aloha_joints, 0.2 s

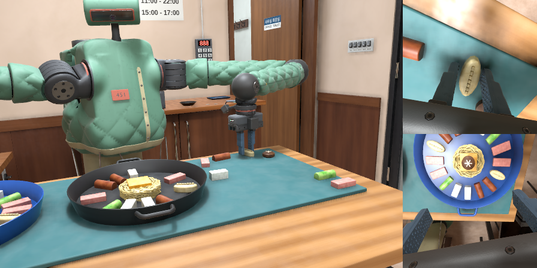R joints 154 87 -128 117 -76 111 -148, 535 -569 291, 0 0 -100, 0 -100 0, 110. L joints 88 56 -92 130 86 -88 -109, 585 202 29, 0 0 -100, 5 100 0, 31. Torso joints 575. Base. Camera 1332 -498 313, -80 56 -22, 58 81 -5
[1.535, 0.982, -1.607, 2.263, 1.509, -1.529, -1.907, 0.28, 2.682, 1.521, -2.237, 2.049, -1.318, 1.937, -2.585, 1.00, 0.575, 0.000, 0.000, 0.000]

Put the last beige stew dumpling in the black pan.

[1.530, 0.981, -1.610, 2.261, 1.503, -1.527, -1.908, 0.25, 2.682, 1.522, -2.236, 2.049, -1.318, 1.937, -2.585, 1.00, 0.575, 0.000, 0.000, 0.000]
